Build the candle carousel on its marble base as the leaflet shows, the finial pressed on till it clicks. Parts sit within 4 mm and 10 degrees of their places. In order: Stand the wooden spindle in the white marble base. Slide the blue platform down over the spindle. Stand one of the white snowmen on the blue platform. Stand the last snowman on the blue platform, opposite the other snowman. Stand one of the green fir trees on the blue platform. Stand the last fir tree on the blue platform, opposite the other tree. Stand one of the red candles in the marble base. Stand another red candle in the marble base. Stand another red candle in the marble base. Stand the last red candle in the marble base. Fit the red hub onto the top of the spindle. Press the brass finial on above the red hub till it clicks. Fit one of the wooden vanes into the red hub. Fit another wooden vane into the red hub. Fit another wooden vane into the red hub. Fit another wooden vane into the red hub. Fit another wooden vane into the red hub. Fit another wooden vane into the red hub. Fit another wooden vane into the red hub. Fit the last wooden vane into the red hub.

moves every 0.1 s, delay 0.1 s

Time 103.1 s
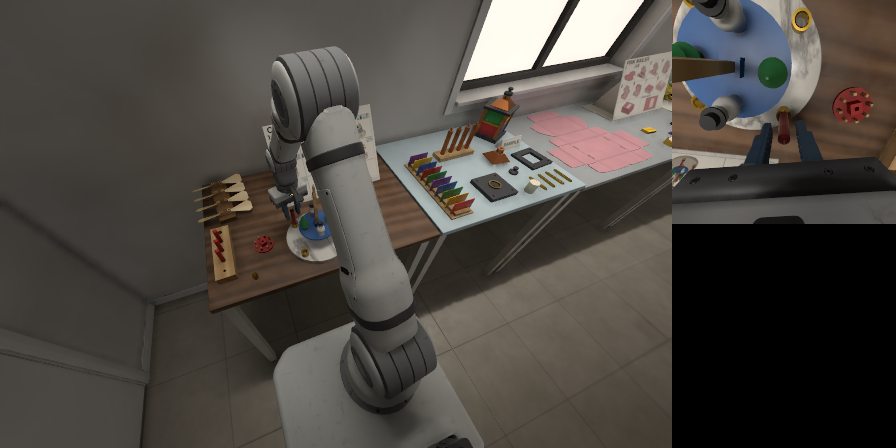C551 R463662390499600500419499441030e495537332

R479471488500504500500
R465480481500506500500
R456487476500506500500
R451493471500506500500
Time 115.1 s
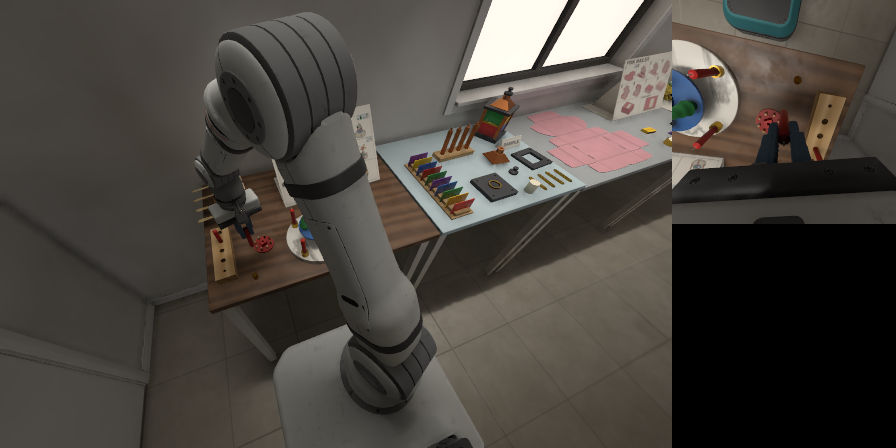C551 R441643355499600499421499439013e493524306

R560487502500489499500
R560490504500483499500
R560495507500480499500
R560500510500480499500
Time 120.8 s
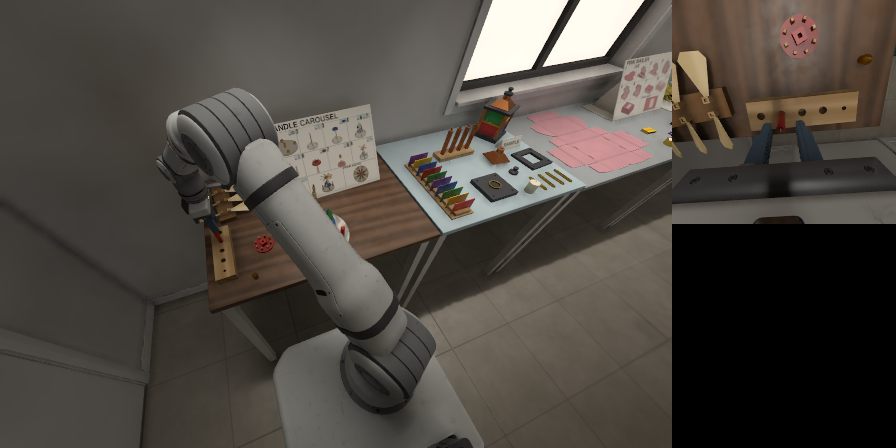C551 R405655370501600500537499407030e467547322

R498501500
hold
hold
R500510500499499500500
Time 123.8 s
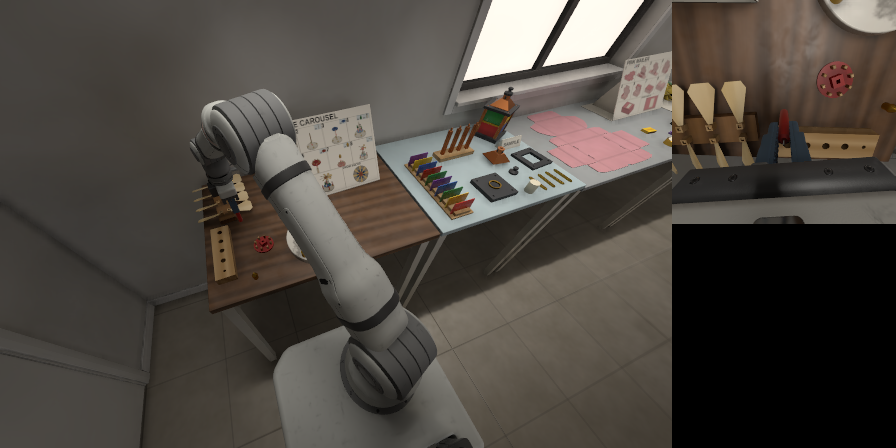C551 R419657393499600499552500415013e472550332

R547495544500476500500
R551494538500480499500
R556492528501489500500
R559491517501496500500
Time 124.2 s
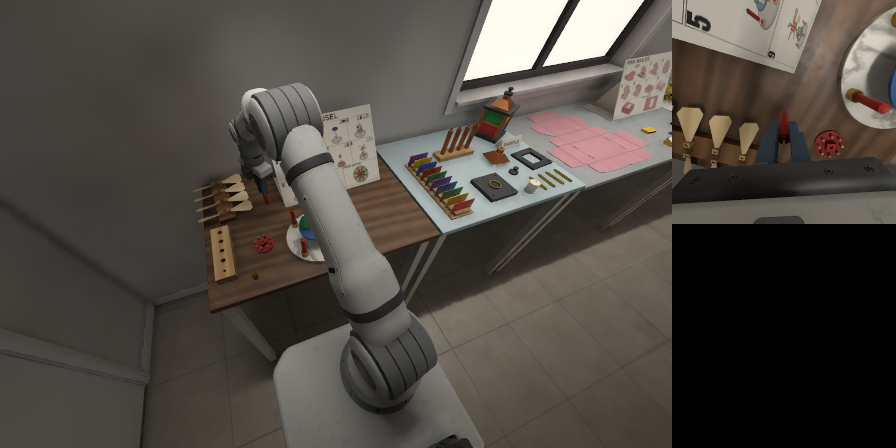C551 R440655411499600499577500436013e482551341

R562491502
R562493490
R561496481
R560499477
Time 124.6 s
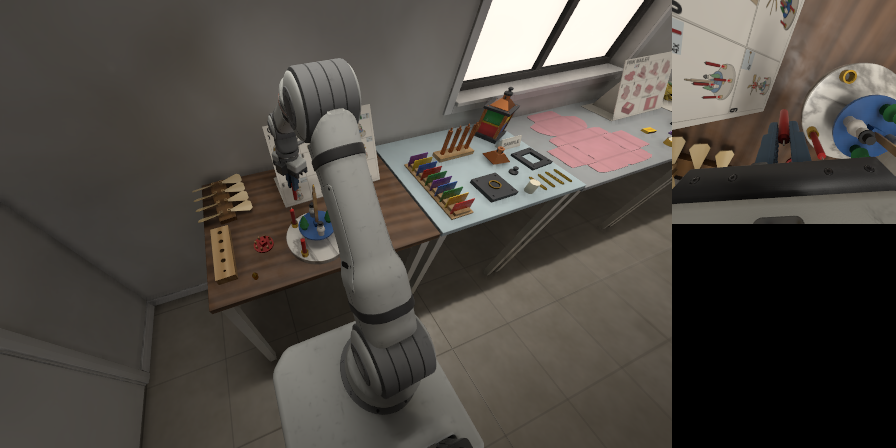C551 R466651411499600500578501437013e496543340

R555504478
R548507483
R537509490
R526508495
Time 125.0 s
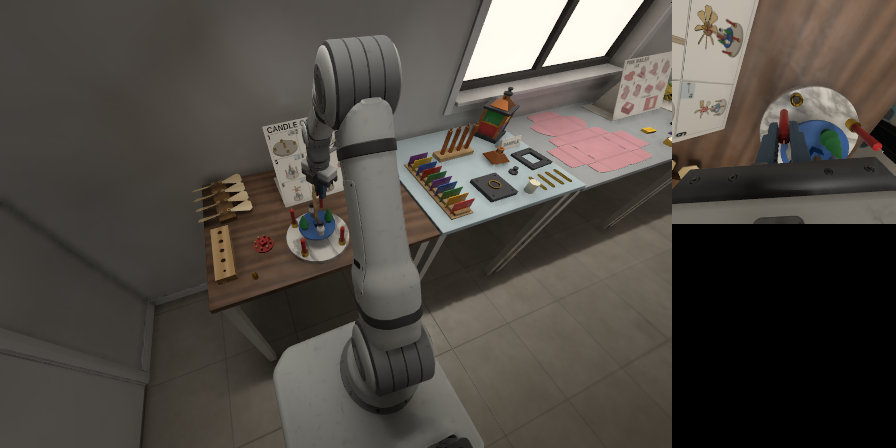C551 R489653403499600500577501437013e508535334

R513504498
hold
hold
hold
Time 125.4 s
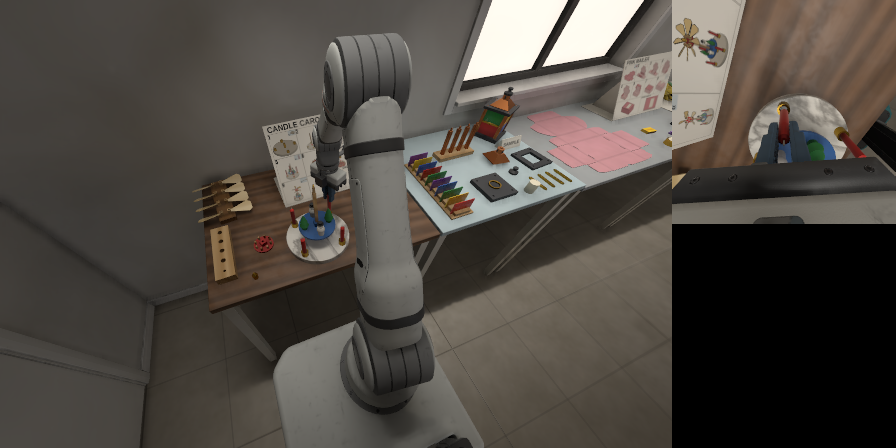C551 R494655402499600500578501437013e511534334

R499506500
R499511500
R499510500
R500507500
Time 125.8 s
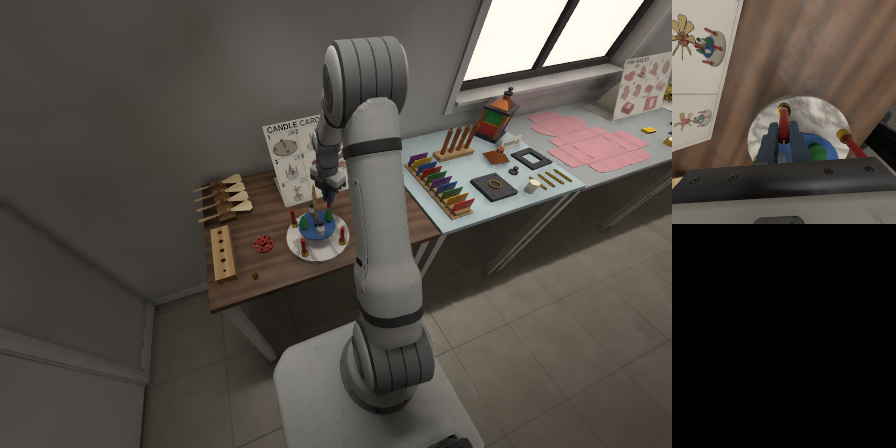C551 R494658402500600500577500437013e510535336

R500507499
R500508500
R500509500
R500510500
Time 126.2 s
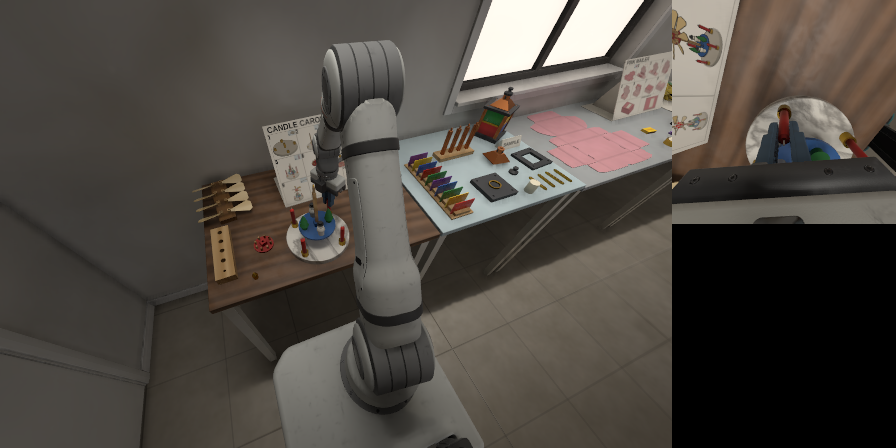C551 R494661402500600500577500437013e510537337

hold
R500502500
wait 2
R500502500500500500540
R500502500500500500540
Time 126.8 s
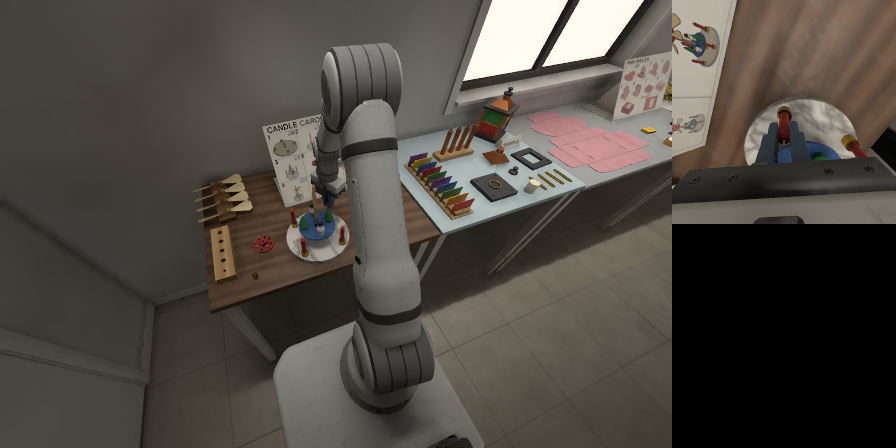C551 R494663402500600500577501437013e509538339

R500502500500500500540
R500500500500500500540
R500499500500500500540
R500499500500500500533
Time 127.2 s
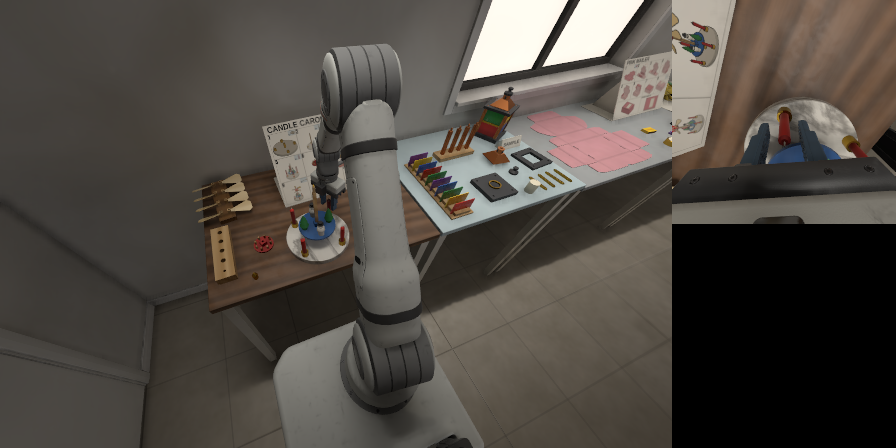C551 R494664402500600500577500437041e509538339

hold
hold
hold
hold
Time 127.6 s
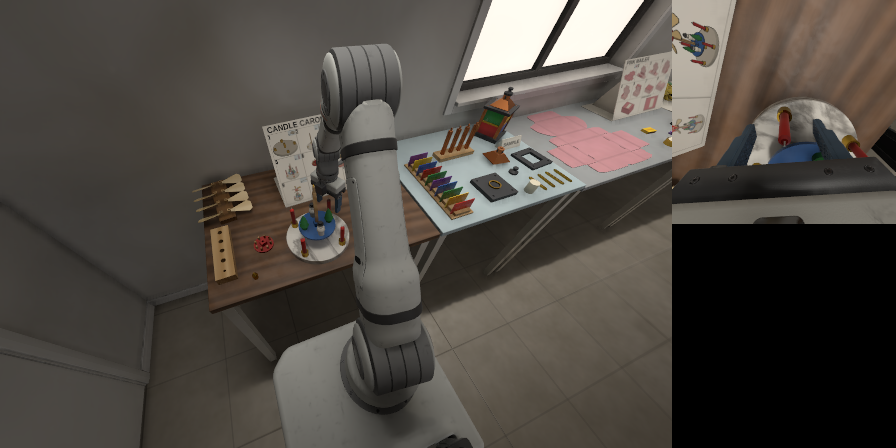C551 R494664402500600500577500437074e509538339

R500492500
R500477500
R491465504
R476460511500502500500
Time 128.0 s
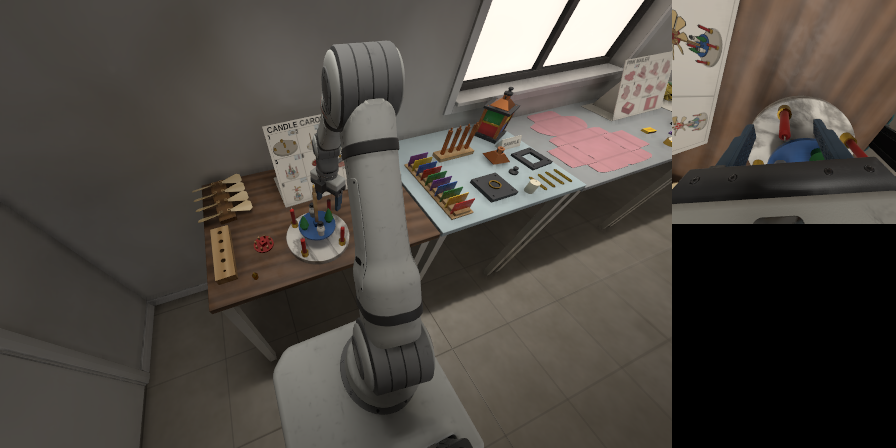C551 R494659402500600500577500437074e510536336

R459468510500503500500
R447481500500503500500
R443496485499503500500
R446509472500502500500
